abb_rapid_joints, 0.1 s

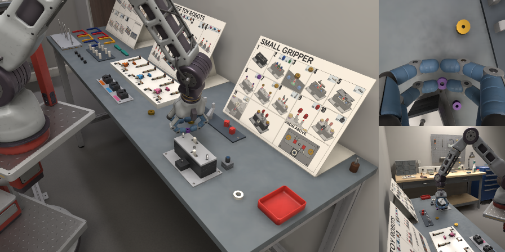R joints -26 37 113 31 40 -41, 673 288 42, -23 26 -94, 75 66 0, 1, tips 18 -11 128, 18 6 127, -18 14 130, -18 -14 130. Torso joints 439. Camera 1029 -472 619, -34 75 -56, 91 41 0
MoveAbsJ [-25.8,37.2,112.6,31.1,40.1,-41.3], vmax, fine, tool0;
g_MoveTo 0.7;
Set_thumb [18.4,-10.8,127.7];
Set_index [18.4,5.9,126.5];
Set_middle [-18.4,14.0,130.0];
Set_ring [-18.4,-13.7,130.0];
Set_torso [439.2];

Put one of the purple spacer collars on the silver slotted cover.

MoveAbsJ [-23.1,33.3,114.3,31.1,41.6,-38.8], vmax, fine, tool0;
g_MoveTo 0.9;
Set_thumb [18.3,-11.3,127.8];
Set_index [18.4,6.0,126.5];
Set_middle [-18.4,6.2,126.2];
Set_ring [-18.4,-6.1,126.6];
